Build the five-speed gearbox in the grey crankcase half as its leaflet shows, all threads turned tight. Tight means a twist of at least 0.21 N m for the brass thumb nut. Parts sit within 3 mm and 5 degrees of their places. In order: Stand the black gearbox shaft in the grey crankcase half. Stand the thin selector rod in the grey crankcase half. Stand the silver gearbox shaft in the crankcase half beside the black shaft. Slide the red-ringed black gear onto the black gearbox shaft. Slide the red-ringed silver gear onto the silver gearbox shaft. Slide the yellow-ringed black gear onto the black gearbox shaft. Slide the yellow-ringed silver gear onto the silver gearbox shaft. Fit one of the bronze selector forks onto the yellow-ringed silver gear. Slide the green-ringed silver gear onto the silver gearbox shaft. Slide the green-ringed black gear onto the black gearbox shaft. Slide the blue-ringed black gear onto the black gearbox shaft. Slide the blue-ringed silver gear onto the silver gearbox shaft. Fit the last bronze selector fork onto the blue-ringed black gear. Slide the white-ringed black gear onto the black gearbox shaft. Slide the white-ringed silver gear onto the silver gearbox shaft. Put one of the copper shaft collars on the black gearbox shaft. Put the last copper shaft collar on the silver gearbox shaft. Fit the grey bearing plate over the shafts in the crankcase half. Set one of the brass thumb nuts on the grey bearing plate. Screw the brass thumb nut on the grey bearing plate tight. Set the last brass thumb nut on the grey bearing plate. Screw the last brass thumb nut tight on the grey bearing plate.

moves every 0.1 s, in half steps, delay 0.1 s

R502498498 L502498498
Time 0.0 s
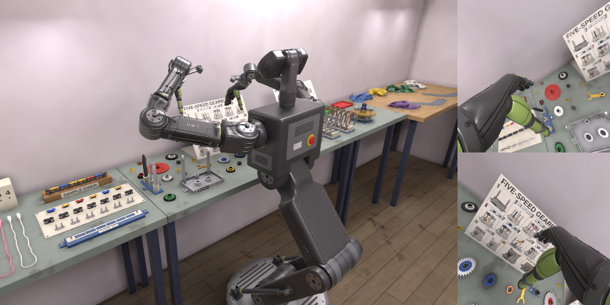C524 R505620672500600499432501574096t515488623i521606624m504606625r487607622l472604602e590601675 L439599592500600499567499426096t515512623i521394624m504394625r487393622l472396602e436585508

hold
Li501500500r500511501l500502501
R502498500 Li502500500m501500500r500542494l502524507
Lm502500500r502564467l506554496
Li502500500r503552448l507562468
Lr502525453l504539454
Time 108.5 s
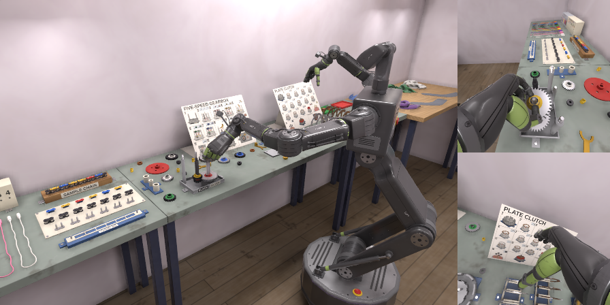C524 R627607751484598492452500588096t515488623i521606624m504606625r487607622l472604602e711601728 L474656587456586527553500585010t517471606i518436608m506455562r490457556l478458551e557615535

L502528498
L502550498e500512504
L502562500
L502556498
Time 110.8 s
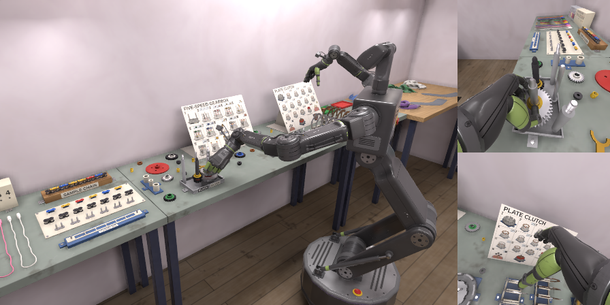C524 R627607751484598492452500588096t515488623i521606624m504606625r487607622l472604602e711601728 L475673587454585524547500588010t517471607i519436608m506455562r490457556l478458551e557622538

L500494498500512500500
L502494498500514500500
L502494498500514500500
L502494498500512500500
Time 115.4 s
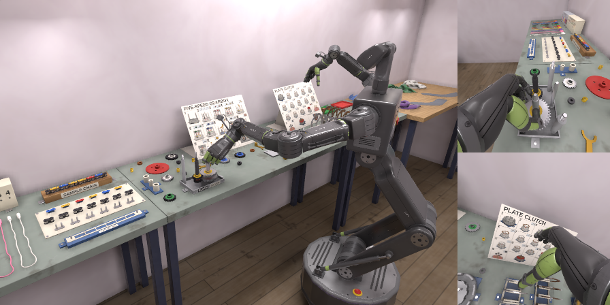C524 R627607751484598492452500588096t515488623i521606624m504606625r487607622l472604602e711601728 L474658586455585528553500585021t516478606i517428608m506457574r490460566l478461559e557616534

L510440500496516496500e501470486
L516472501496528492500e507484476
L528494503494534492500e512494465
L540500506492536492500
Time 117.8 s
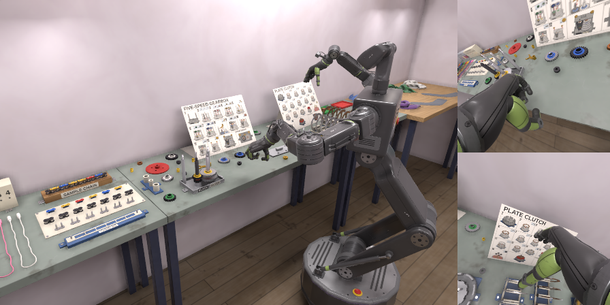C524 R627607751484598492452500588096t515488623i521606624m504606625r487607622l472604602e711601728 L533666598503599513596500473021t517478606i517428608m506457574r490460566l478461559e570611509

hold
Lt501502504i500496506m499500505
Lt501510513i501486515m499495523
Lt501522517i503474516m498472544
Lt500530512i506475510m499448544
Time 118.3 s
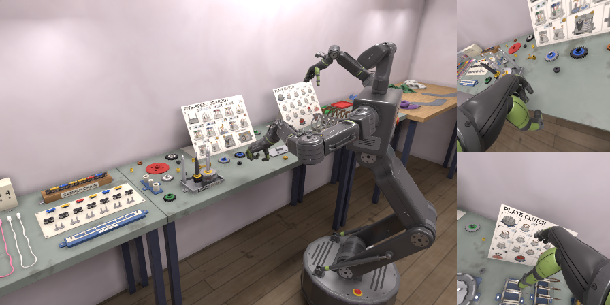C524 R627607751484598492452500588096t515488623i521606624m504606625r487607622l472604602e711601728 L533666598504599513596500473031t518484615i517419619m506456588r490460566l478461559e570611509

Lt500524505i506481503m498448528
Lt498513500m503461508
Lt498505499m502481500
hold
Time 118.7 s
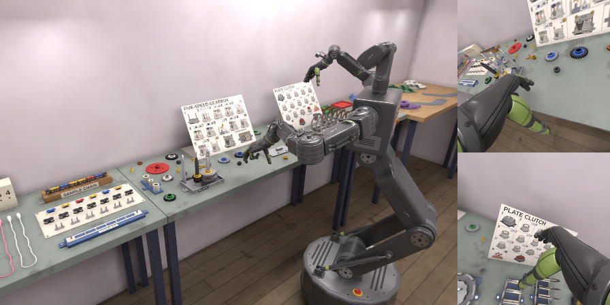C524 R627607751484598492452500588096t515488623i521606624m504606625r487607622l472604602e711601728 L533666598504599513596500473096t517511623i523395624m505399626r490460566l478461559e570611509

hold
B501502494
B503505484
B505510471
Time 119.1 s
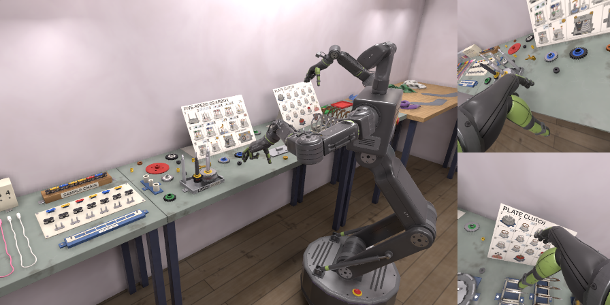C524 R628607751484598492453500588096t515488623i521606624m504606625r487607622l472604602e711601728 L533666600504599513596500472096t516512623i523396625m506394625r490460566l478461559e569611510

B507514459
B509517448
B511519439
B512521432
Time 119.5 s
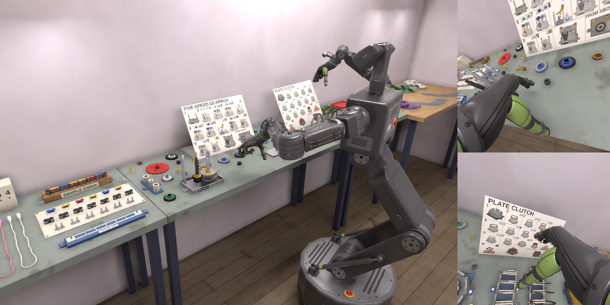C524 R642607752483598494465500594096t515488623i521606624m504606625r487607622l472604602e720601719 L528666614505599513592500460096t515512623i523396625m506394625r490460566l478461559e554611518

B513523427
B514524424
B514525423
B514524424
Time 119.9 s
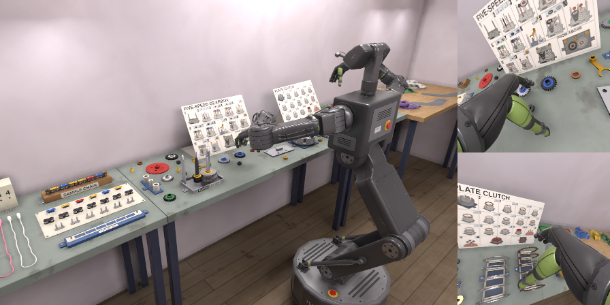C524 R666607749482598498487500599096t515488623i521606624m504606625r487607622l472604602e735601701 L524666640508599511581500441096t515512623i523396625m506394625r490460566l478461559e529611540

B513523428
B512521433
B511519440
B509516449
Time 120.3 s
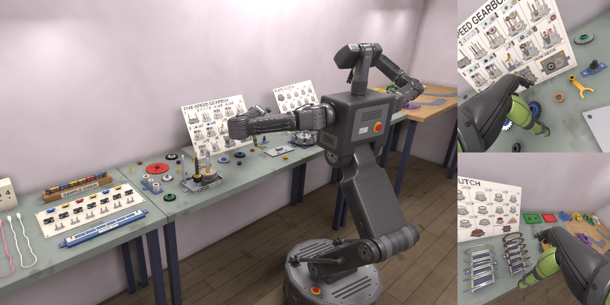C524 R687607741482598502508500600096t515488623i521606624m504606625r487607622l472604602e745601679 L526666664510599509566500425096t515512623i523396625m506394625r490460566l478461559e510611567

B507513460
B505509472
B503505484
hold
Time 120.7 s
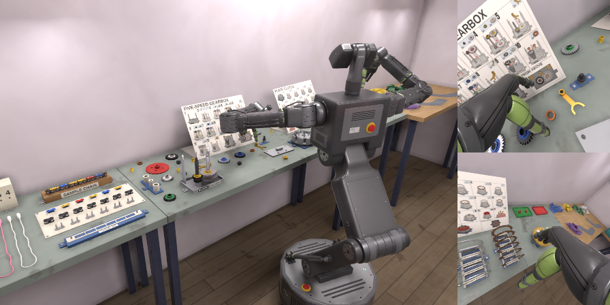C524 R697607736483598503518500598096t515488623i521606624m504606625r487607622l472604602e748601665 L528666676511599508558500419096t515512623i523396625m506394625r490460566l478461559e501611584

hold
hold
hold
hold
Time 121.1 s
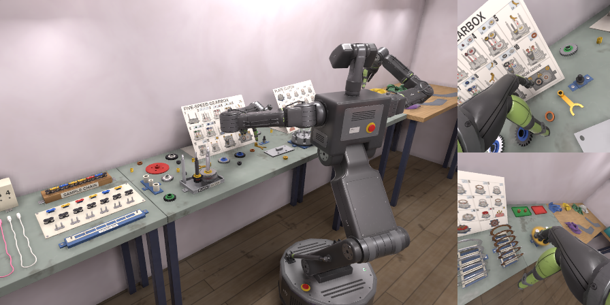C524 R698607735483598504519500598096t515488623i521606624m504606625r487607622l472604602e748601665 L529666677511599508557500418096t515512623i523396625m506394625r490460566l478461559e500611585

hold
L502490500500506502500t500487501i501508500m500509500
L506484506498514504500t500483501i501512500m500513500
L515486517496520506500t499484501i500512500m500513500
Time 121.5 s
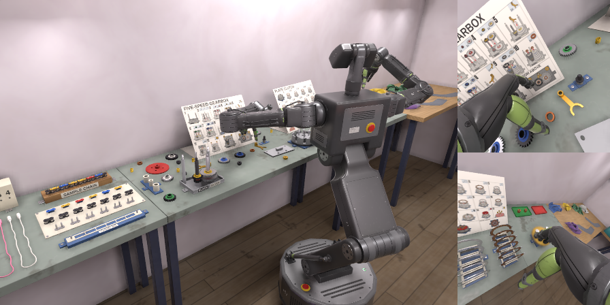C524 R698607736483598503519500598096t515488623i521606624m504606625r487607622l472604602e748601665 L529665678511599507555500416091t516506624i523401626m506398625r490460566l478461559e500611585

L523494527496526506500t499487500i500511500m500513500
L532506539496530508500t500486500i500513500m500512500
L536518544496530508500t500487500i500512500m500512500
L534526541496528508500t500488500i500512500m500512500
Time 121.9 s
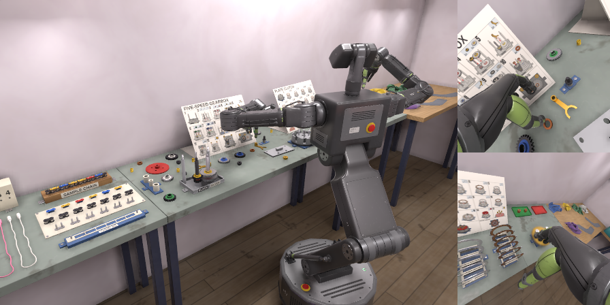C524 R698607735483598504519500598096t515488623i521606624m504606625r487607622l472604602e748601665 L534665685506600503537500407057t515487624i524417625m506415625r490460566l478461559e501612592

L527528531498526508500i500510500m500512500
L517526517498522508500t500498500i500505500m500505500
L508520508500516506500t500498500i500504500m500505500
L502510502500508502500m500501500
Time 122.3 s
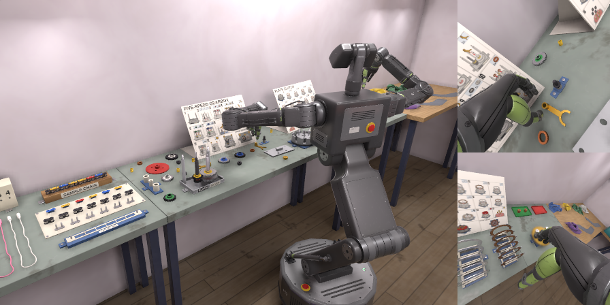C524 R698607736483598503519500598096t515488623i521606624m504606625r487607622l472604602e748601665 L539671691501600500520500402038t515479624i524427625m506426625r490460566l478461559e502615601

Lt501490498i500505499m500505499r500500498l501500498
Lt500497500i500502500m500501500r500500501l501500500
Lt500501500i500499500r500500501
Ll500500501
